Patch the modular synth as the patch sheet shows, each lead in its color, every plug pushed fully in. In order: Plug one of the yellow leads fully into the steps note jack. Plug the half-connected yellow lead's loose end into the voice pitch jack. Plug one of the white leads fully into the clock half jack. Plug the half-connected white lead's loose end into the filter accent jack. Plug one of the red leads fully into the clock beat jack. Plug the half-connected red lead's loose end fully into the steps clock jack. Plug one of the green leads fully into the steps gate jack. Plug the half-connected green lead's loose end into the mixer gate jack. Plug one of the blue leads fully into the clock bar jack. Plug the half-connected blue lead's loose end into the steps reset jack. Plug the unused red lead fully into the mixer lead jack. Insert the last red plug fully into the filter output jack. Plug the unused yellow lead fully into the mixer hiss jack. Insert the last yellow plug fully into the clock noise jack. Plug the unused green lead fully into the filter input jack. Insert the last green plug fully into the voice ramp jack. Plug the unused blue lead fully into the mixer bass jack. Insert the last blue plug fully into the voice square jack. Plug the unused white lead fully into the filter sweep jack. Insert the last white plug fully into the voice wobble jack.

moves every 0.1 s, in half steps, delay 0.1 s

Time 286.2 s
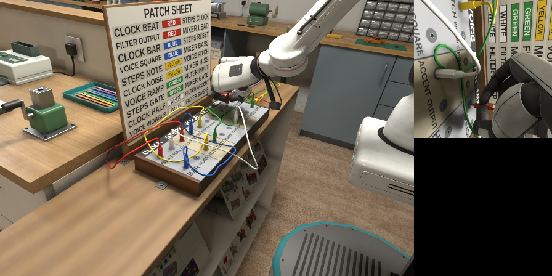C531 R523591464506571570400500508000t524552655i526577658m509564590r485561580l469559572e616460411

R503512500t503518491i503482489r500501499
R503514500t503519490i504481488
R504514502t504519490i503480487
R504516502
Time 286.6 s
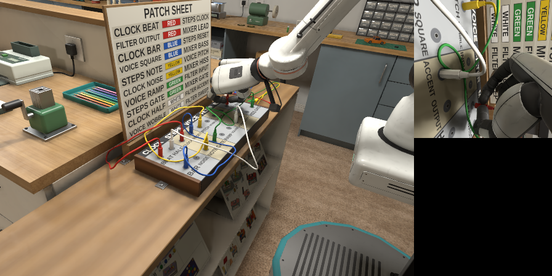C531 R523592464506571570400500508000t522552655i528577658m509564589r485561580l469559572e615460411

R504516502
R504518502
R506516500
hold
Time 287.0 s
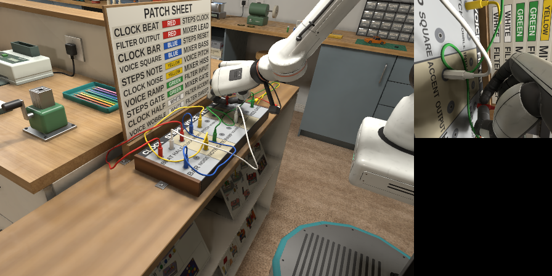C531 R523593464506571571400499509000t521553655i526577658m509564589r485561580l469559572e613461411

hold
hold
R504508501
hold
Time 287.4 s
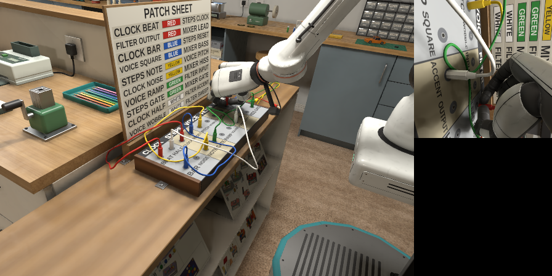C531 R523594464506571570400499509000t522553655i526577658m509564589r485561580l469559572e613461411

hold
hold
hold
R504502501t505518491i504481488
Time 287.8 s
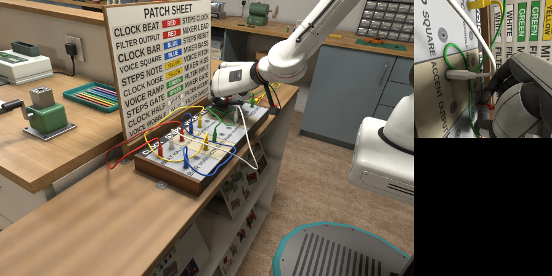C531 R523594464506571570400499509000t522553655i526576658m509564589r485561580l469559572e613461411

R504500501t504512494i502489492m500500503r500499502l501499502
R504498501t503501498i500502496m500499506r500497508l502496505
Rt502493500i499510498m499499514r501495510l502497512
Rt502492501i499511499m499499509r500497511l501498510
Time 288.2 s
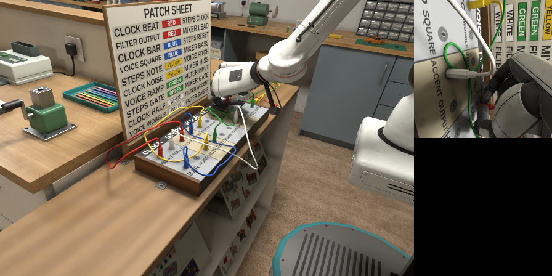C531 R524594464506571570400500508000t523553654i526579656m509563593r486559584l470556576e613461411

Rt501491501i499510501
Rt501496501i500503501m500500503r500500503
Rt500499500r500501502
Rt500501500i500499500m500500503
